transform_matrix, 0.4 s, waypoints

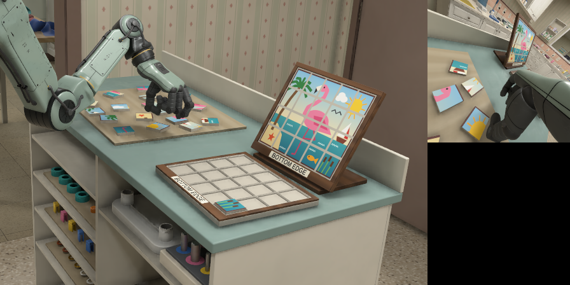R 492 377 58, 1 -2 -100, 84 -54 1, 30, tips 22 22 129, 22 90 131, 8 52 89, -14 49 79. Base. Camera 377 -1286 611, 14 93 -35, 99 -12 7
matrix: 0.537 0.844 0.006 0.492 0.844 -0.537 -0.015 0.377 -0.009 0.014 -1.000 0.058; gripper: 0.030; thumb: 0.022 0.022 0.129; index: 0.022 0.090 0.131; middle: 0.008 0.052 0.089; ring: -0.014 0.049 0.079
base: 0.000 0.000 0.000

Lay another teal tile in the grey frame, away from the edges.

matrix: 0.377 0.926 0.004 0.405 0.926 -0.377 -0.003 0.500 -0.001 0.004 -1.000 0.057; index: 0.022 0.091 0.131
